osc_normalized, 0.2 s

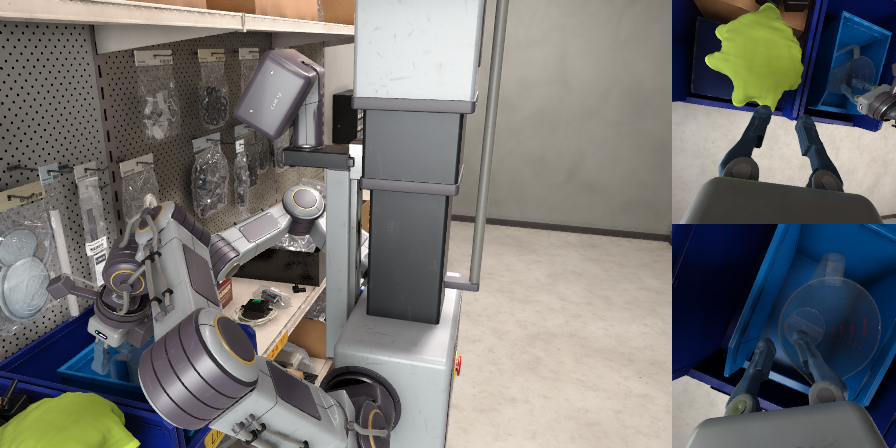R 483 -35 172, 44 18 -88, 61 -78 14, 20. L 389 199 345, 43 -15 -89, -7 -99 14, 28. Base. Camera -91 741 768, 25 -91 -33, -96 -27 1

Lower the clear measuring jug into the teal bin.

[-0.104, -0.082, 0.224, 0.000, 0.000, 0.000, 0.11, 0.000, 0.000, 0.000, 0.000, 0.000, 0.000, 0.22, 0.000, 0.000, 0.000]
